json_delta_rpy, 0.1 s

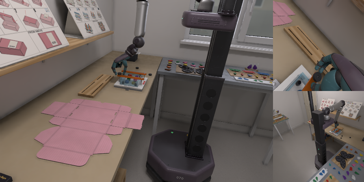R 508 109 864, -1 -1 -100, 97 23 -1, 34, tips 15 22 125, 24 72 126, 7 71 125, -10 40 66, -21 39 59. Base. Camera 188 1274 1294, 15 -90 -42, -98 -20 7

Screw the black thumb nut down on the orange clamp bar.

{"arm": {"position": {"x": -0.5, "y": 0.3, "z": 0.0}, "rotation": {"roll": 0.1, "pitch": 0.1, "yaw": 10.6}}}
